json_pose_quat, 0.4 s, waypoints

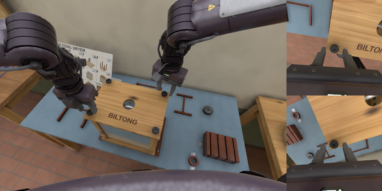R 446 -116 328, 0 0 -100, 57 82 0, 44. L 378 182 328, 0 0 -100, -25 -97 0, 44. Base. Head -4 54. Camera 129 -5 739, 58 -4 -81, -7 -100 0
{"right": {"position": [0.446, -0.116, 0.328], "rotation": [0.001, -0.297, -0.955, -0.001], "gripper": 0.044}, "left": {"position": [0.378, 0.182, 0.328], "rotation": [0.000, -0.992, 0.128, 0.001], "gripper": 0.044}, "base": [0.000, 0.000, 0.000], "head": [-0.068, 0.942]}

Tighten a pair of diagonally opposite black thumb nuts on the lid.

{"right": {"position": [0.446, -0.116, 0.309], "rotation": [0.001, -0.216, -0.976, -0.001], "gripper": 0.036}, "left": {"position": [0.378, 0.182, 0.308], "rotation": [-0.001, -0.999, 0.037, 0.003], "gripper": 0.036}}
